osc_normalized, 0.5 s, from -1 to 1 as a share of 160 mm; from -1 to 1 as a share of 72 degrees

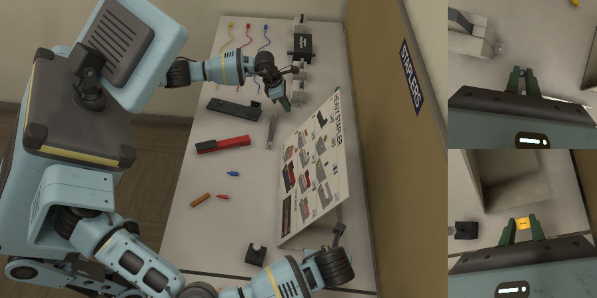R 644 -367 67, 20 55 -81, 94 -35 0, 29. L 770 269 38, 45 -16 -88, -33 -95 0, 14. Base. Camera 266 -885 1087, 15 68 -72, 98 -22 0

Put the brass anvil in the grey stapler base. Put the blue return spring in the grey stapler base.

[-0.136, 0.015, 0.710, 0.002, -0.018, -0.173, 0.66, -0.356, -0.062, 0.485, -0.011, -0.030, 0.039, 0.83, 0.000, 0.000, 0.000]
